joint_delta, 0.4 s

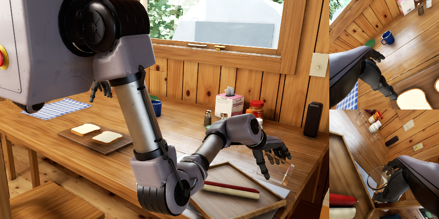R joints 2 16 101 -7 -55 2, 523 -419 91, 18 -36 -92, 98 1 18, 70, tips 14 6 124, 25 93 127, 5 90 125, -15 89 122, -37 89 109. L joints 24 24 90 24 -77 0, 594 425 159, 0 0 -100, -100 0 0, 96, tips 15 12 123, 26 -105 124, 5 -106 125, -16 -106 122, -40 -102 103. Torso joints 525. Base. Camera -371 -622 548, 78 54 -30, 58 -82 2

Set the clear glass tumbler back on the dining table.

R566520461625454589485t503537493i502492501m500483498r499495500l500500500 B500500500
